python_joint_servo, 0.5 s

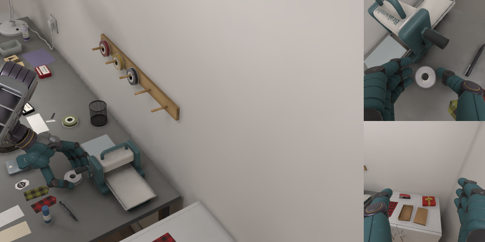R joints 30 35 32 142 -46 -44 64, 624 81 576, 60 77 -23, 80 -60 7, 202, tips 0 -119 232, 37 116 235, 0 116 235, -37 116 235. L joints 95 68 -24 71 86 64 -85, -5 912 44, 60 16 -78, -5 -97 -24, 78, tips 0 54 232, 37 -52 235, 0 -52 235, -37 -52 235. Torso joints 292. Camera 632 -354 1539, -11 74 -66, 98 19 4
right.servo_j([0.520, 0.613, 0.557, 2.471, -0.806, -0.761, 1.116])
right.gripper.move(0.202)
right.move_thumb(0.000, -0.119, 0.232)
right.move_index(0.037, 0.116, 0.235)
right.move_middle(0.000, 0.116, 0.235)
right.move_ring(-0.037, 0.116, 0.235)
left.servo_j([1.657, 1.183, -0.417, 1.248, 1.502, 1.111, -1.479])
left.gripper.move(0.078)
left.move_thumb(0.000, 0.054, 0.232)
left.move_index(0.037, -0.052, 0.235)
left.move_middle(0.000, -0.052, 0.235)
left.move_ring(-0.037, -0.052, 0.235)
torso.move(0.292)

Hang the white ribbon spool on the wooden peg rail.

right.servo_j([0.520, 0.613, 0.557, 2.471, -0.805, -0.761, 1.116])
left.servo_j([1.658, 1.188, -0.415, 1.241, 1.500, 1.110, -1.470])
left.gripper.move(0.068)
left.move_thumb(0.000, 0.047, 0.231)
left.move_index(0.037, -0.047, 0.234)
left.move_middle(0.000, -0.047, 0.234)
left.move_ring(-0.037, -0.047, 0.234)
